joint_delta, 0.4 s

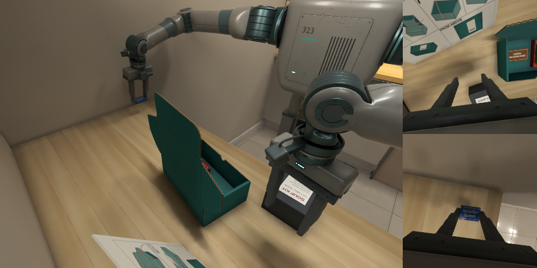R joints 102 101 -114 109 -108 82 -76, 354 -698 964, -1 -21 -98, -100 4 0, 59. L joints 84 32 -86 109 -94 93 -117, 558 114 1028, -1 1 -100, -25 -97 0, 70. Torso joints 795. Base. Camera 870 137 1405, -63 -52 -57, -65 76 2

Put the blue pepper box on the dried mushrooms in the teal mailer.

R521469531597534560489490 L501500500499501500499500 B500500500
